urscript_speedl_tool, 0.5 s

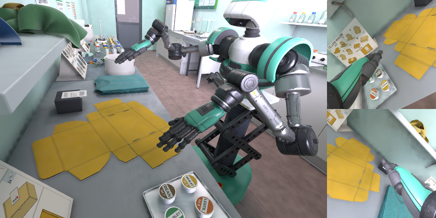R -116 239 831, -8 100 -4, -89 -9 -45, 29, tips 57 103 74, 27 142 99, 5 153 102, -18 145 97, -39 121 88. L 108 327 382, 0 100 0, 95 0 32, 30, tips 59 -102 75, 26 -141 101, 5 -153 103, -17 -143 100, -39 -120 89. Base. Camera 1244, 3 50 87, 100 -7 0

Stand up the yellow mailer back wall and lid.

speedl(in_tool([0.000, 0.000, 0.000, 0.00, 0.00, 0.00]), a=5) # right
rq_move(175) # right
set_thumb([0.002, -0.001, 0.001]) # right
set_index([0.000, 0.000, 0.000]) # right
set_middle([0.000, 0.000, 0.000]) # right
set_ring([0.000, 0.000, 0.000]) # right
set_little([0.000, 0.000, 0.000]) # right
speedl(in_tool([0.000, 0.000, 0.000, 0.00, 0.00, 0.00]), a=5) # left
rq_move(126) # left
set_thumb([0.066, 0.039, -0.012]) # left
set_index([0.000, 0.000, 0.000]) # left
set_middle([0.000, 0.000, 0.000]) # left
set_ring([0.000, 0.000, 0.000]) # left
set_little([0.000, 0.000, 0.000]) # left
set_base([0.000, 0.000, 0.000])
